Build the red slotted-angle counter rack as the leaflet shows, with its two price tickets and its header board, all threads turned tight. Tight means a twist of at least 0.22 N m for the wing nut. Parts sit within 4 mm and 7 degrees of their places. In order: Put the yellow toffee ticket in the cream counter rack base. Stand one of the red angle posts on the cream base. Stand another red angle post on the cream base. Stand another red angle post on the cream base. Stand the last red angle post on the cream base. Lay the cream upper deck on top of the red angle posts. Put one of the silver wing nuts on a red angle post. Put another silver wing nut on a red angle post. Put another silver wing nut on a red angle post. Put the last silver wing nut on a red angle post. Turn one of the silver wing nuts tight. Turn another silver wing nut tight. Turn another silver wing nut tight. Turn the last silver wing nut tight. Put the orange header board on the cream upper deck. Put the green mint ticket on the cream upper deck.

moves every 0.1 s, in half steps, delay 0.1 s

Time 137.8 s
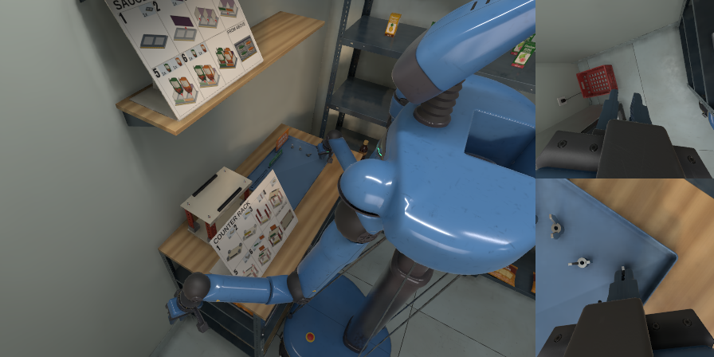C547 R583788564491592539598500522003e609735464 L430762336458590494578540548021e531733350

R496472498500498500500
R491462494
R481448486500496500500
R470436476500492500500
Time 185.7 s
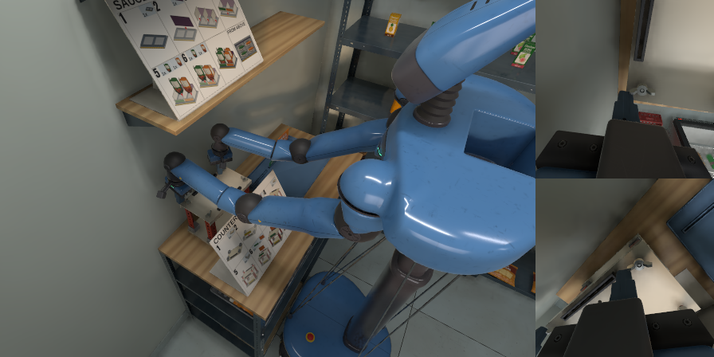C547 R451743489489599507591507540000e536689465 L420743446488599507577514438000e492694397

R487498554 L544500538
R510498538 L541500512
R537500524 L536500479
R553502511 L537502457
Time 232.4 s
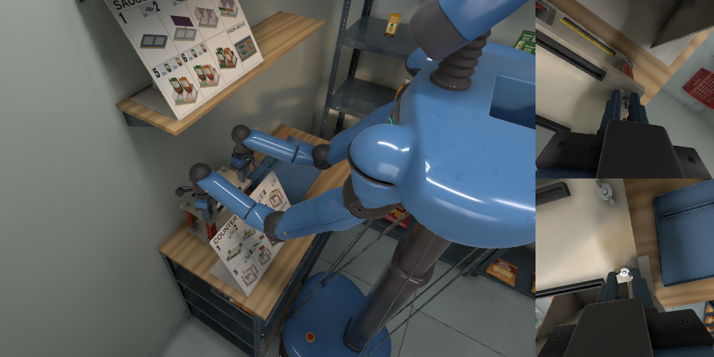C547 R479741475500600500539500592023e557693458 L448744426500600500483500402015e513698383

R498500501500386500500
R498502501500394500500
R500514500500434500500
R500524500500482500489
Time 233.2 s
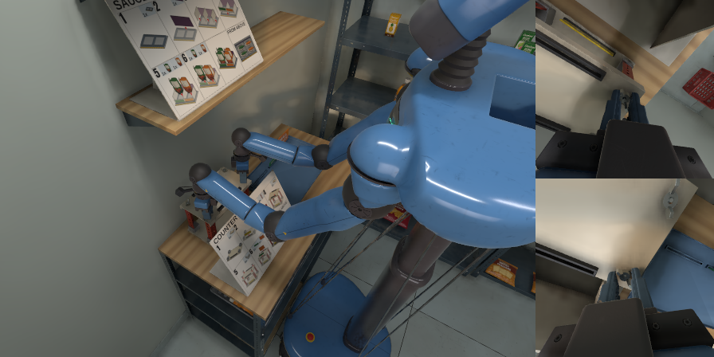C547 R479744475500600500513500599018e557693458 L448744426500600500483500402015e513698383

R501500502500604500500
R503500501500602500500
R503500501499594498492
R503500501499582498500
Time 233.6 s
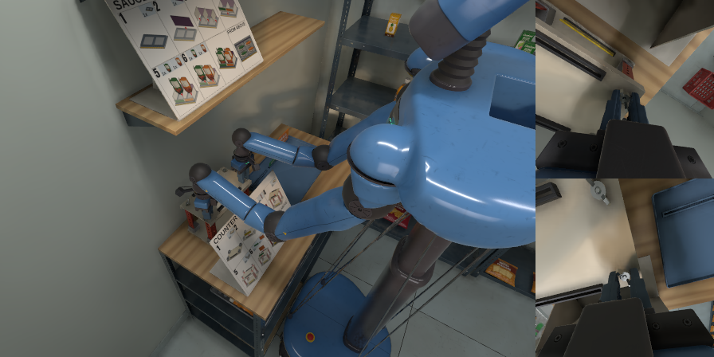C547 R479744474500600500578500563018e557694458 L448744426500600500483500402015e513698383

R503500501499562498500
R503500501499544498500
R501500502499536498500
R501500502499534498500
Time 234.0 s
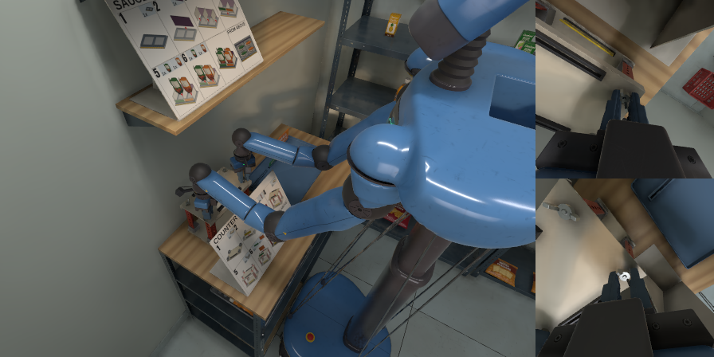C547 R479744474500600500592500540019e557694458 L448744426500600500483500402015e513698383

R501500502499534498500
R501500502500536500500
R500500500500490500500 L500500500500500500500
R500500500500480500500
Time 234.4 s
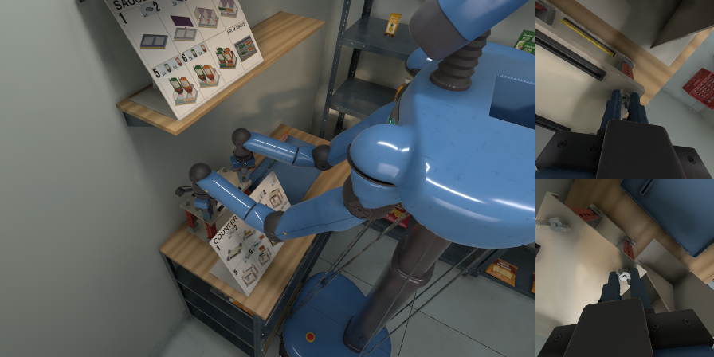C547 R479744474500600500593500537016e557693458 L448744426500600500483500401015e513698383

hold
hold
hold
R501500502500534500500
R502500503500560500500
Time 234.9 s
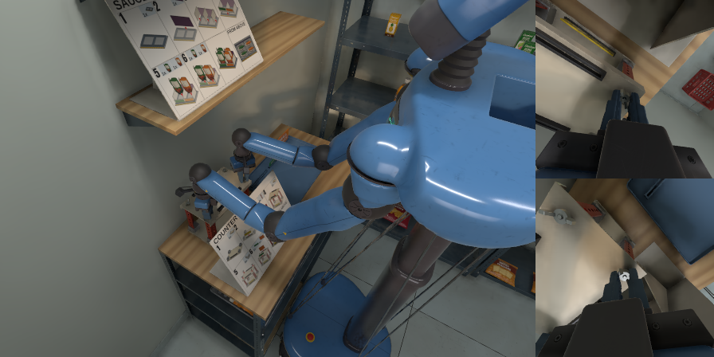C547 R479744474500600500593500538016e557694458 L448744426500600500484500401015e513698383

R502500503500566500500
R500500500500498500491 L500500500500500500500
R500500500500474500490
R499500503500494500494
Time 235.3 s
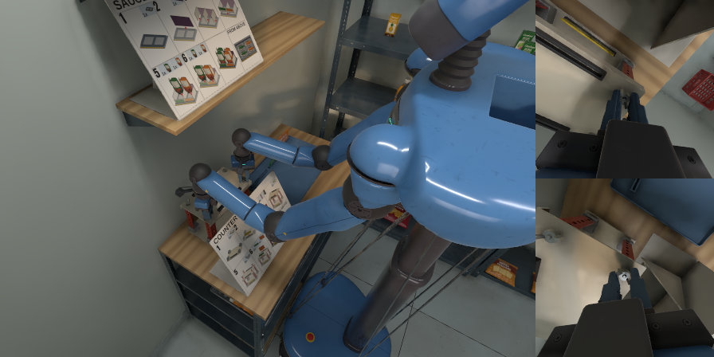C547 R480744474500600500597500526014e557694457 L448744426500600500485500401014e513698383

hold
hold
R499500506501528502500
R498498508501548502507
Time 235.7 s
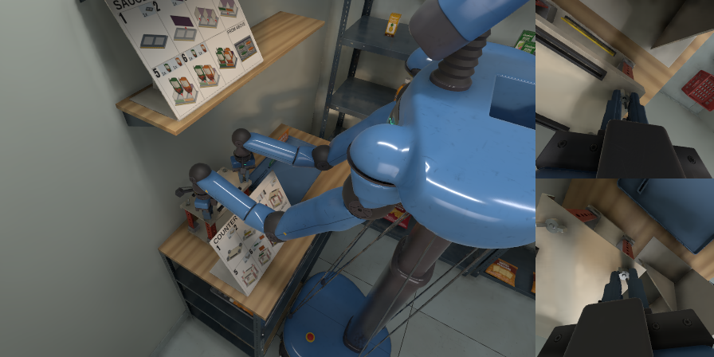C547 R480744474500600500599500515017e557694457 L448744426500600500485500401014e513698383

R498498508501546502504
R498498511501538502500
R498498511503526501490
R499498513503514501490
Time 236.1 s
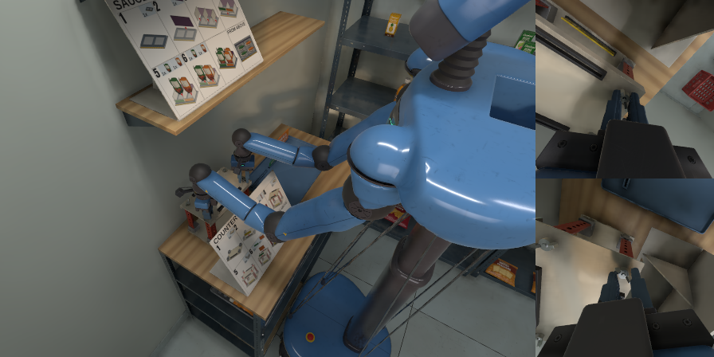C547 R480744473500600499600500498021e557694457 L448744426500600500485500401014e513698383

hold
hold
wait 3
R499498510503478501510 L501498502498468501510
R500496507503448501500 L501496502498438501507
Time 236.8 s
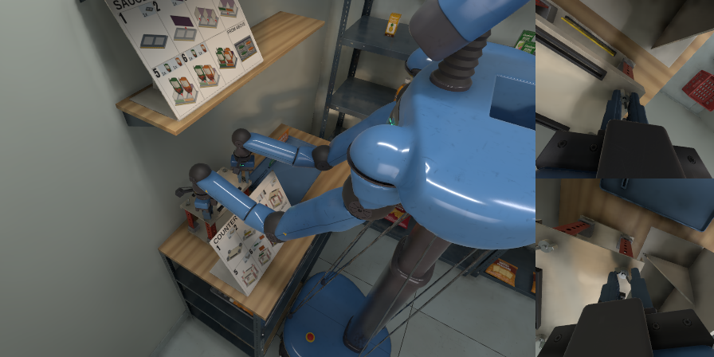C547 R480744474500600500600500499028e557694458 L448744426500600500488500401013e514698383

R501498497500440500500 L500488504500456500500
R501498497500450500500 L501480502500484500500
R501490497500472500500 L497472495500496500500
R501480497500492500490 L492468484500494500500
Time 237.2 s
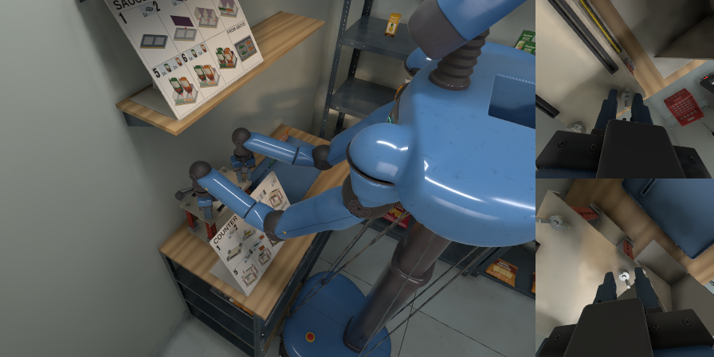C547 R480744475500600500592500539031e557693458 L448741427500600500516500401021e513697383

R501472502 L481468467498486501500
R501466509497506499500 L469476449495478503500
R504462524491514501500 L457484423494466506500
R505462542482524502500 L454492403494456506495
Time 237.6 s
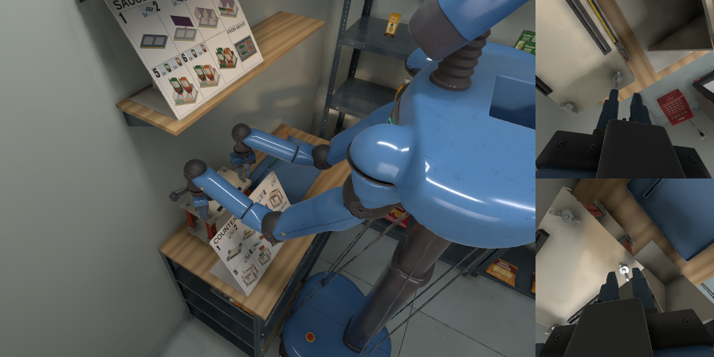C547 R480736477500600497593501535021e556692459 L441735415497600497533498406021e510697380

R509462561475534502500 L460498390497450509500
R510462574471542502497 L473500384499448510500
R513462587464548504500 L491500379503444512500
R514460591463552505500 L506498380507440515496
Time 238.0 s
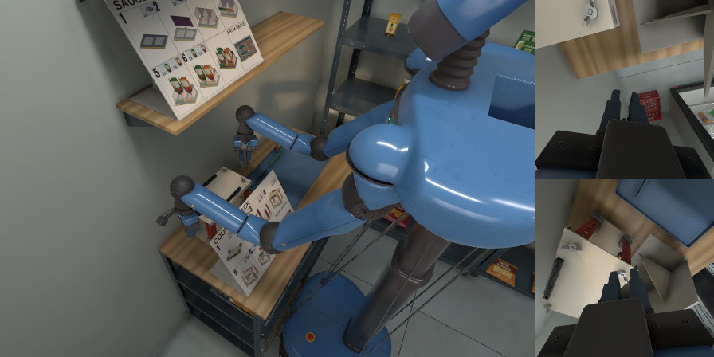C547 R482728492493597476600508504018e556688473 L435735390492600495567502426016e512701369

R513460594462552503500 L524494382508436516500
R513462594463550502500 L537490383511436517500
R511462588466548503500 L547488389511436517500
R510466579469544503500 L555484393511436517500
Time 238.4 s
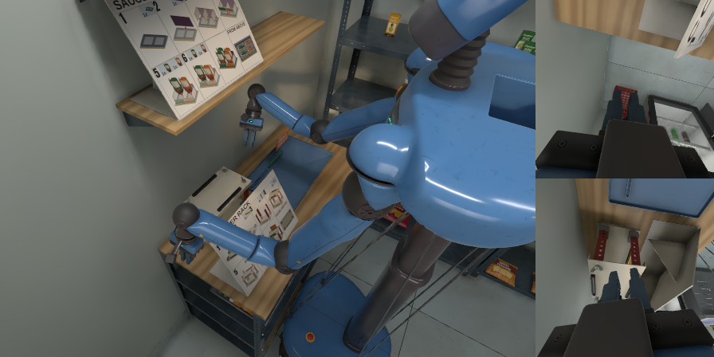C547 R484720510480588457595506469018e559681489 L440733367482598497591515461012e525709357

R508472564476534504500 L564478399512436518500
R506480546482524502500 L572474406512436518500
R502488525491514501500 L580468413512436518500
L582464421514438517500
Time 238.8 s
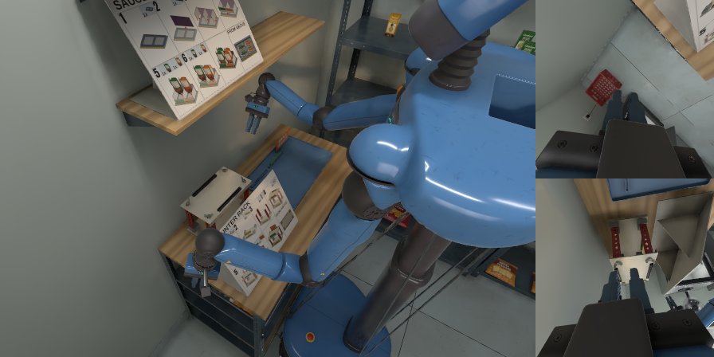C547 R486715523467579449584500446018e561676497 L457727343469595494593532516012e544713353

L581462434514442517500
L577464446511448517500
L563470462508458512500
L546476475505470508500
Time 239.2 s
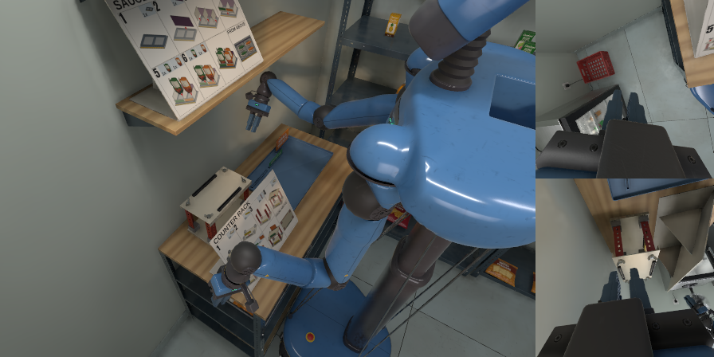C547 R486715523467579449584501446018e561677497 L473720332461592490577539551012e558714354

L524486489503484505500
hold
hold
hold
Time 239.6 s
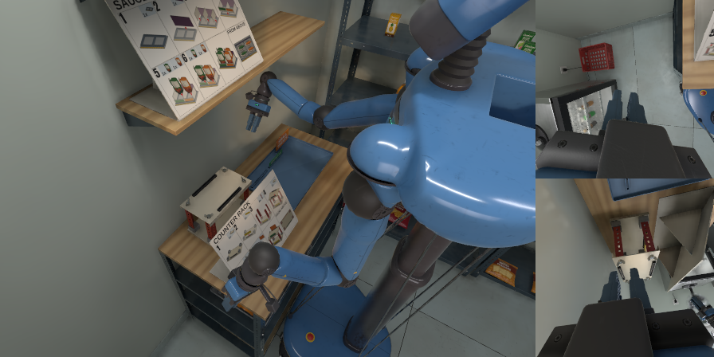C547 R486715523467579449584501446018e561677497 L477718330459590488570540559012e561714355

hold
hold
B500498500
B500492500
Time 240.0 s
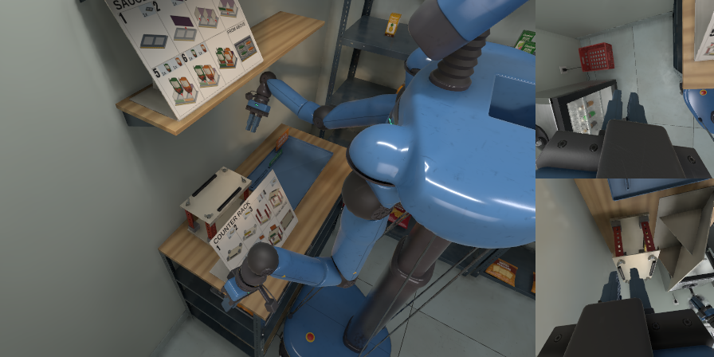C547 R486715523467579449584501446018e562677497 L477718330459591488570540559012e561714355

B500483500
L502496503498500501500 B500473499
B499465499
L508494509 B499458499
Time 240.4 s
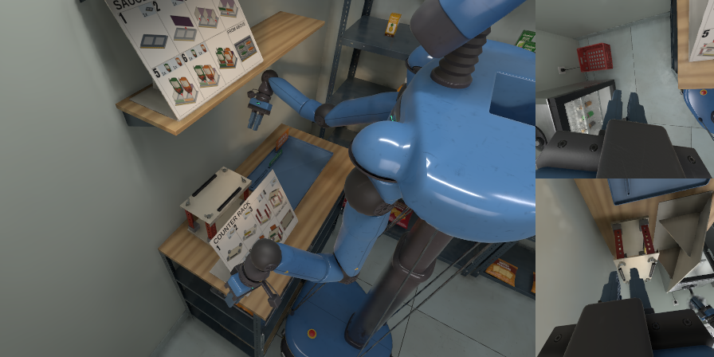C547 R490715530467580449584501446018e568677506 L481718336459591488571539559012e567714364

L507496507 B500452499
B500447499
B499445499
R500500500 B499443499
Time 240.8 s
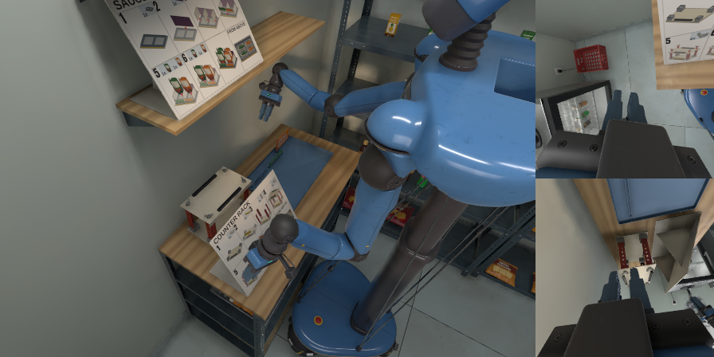C547 R504715552467579449584501446018e580677526 L495718359459590487571540558012e579714384

B500443499
B500444499
B499447499
B499451499
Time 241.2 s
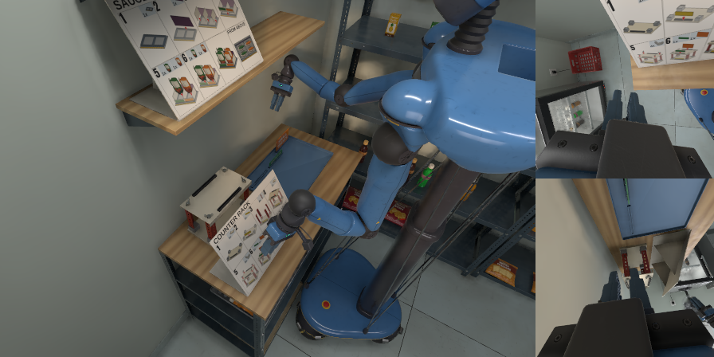C547 R517715571466579449584501446018e594677547 L507718378459590487571540558012e592714404

B499456499
B500463499
B500471499
B500480500
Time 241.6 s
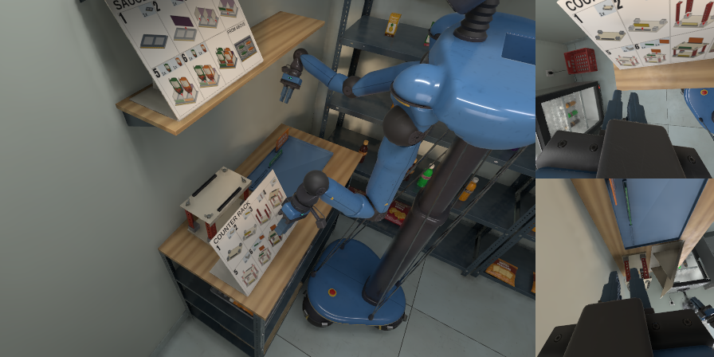C547 R527715587466579449584501445018e603677561 L517717394459590487571540558012e601714419

B500489500
hold
hold
hold
